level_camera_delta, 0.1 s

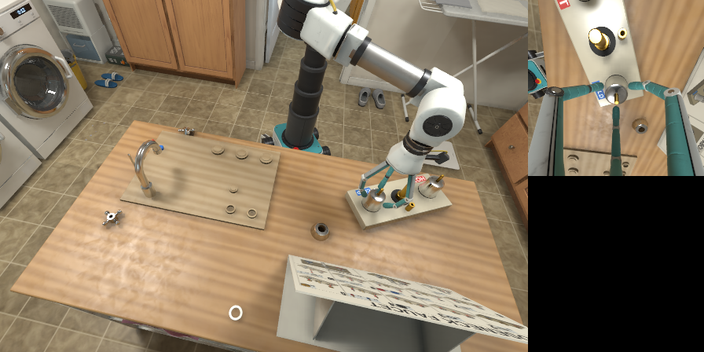R 353 613 391, -1 100 0, -52 -1 -85, 55, tips 0 -34 199, 29 17 200, -29 17 199. Base. Camera 698, 4 81 59, 100 -5 0

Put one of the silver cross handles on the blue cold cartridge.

R500494500500500500499t500502500i498499500m502499500
